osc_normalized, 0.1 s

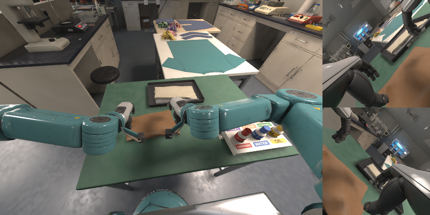R 458 -107 877, 24 0 -97, 97 10 24, 50, tips 15 14 124, 21 79 125, 4 79 126. L 458 82 879, 25 0 -97, -96 11 -25, 50, tips 15 -15 124, 21 -79 125, 4 -80 125. Base. Head -8 50. Camera 185 -11 1262, 64 -9 -77, -14 -99 0

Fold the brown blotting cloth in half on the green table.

[0.021, -0.002, 0.006, 0.001, -0.023, -0.001, -0.04, 0.000, 0.000, 0.000, 0.000, 0.000, 0.000, 0.000, 0.000, 0.000, 0.023, -0.001, 0.005, -0.004, -0.019, 0.000, -0.04, 0.000, 0.000, 0.000, 0.000, 0.000, 0.000, 0.000, 0.000, 0.000, 0.000, 0.000, 0.000, 0.000, 0.000]
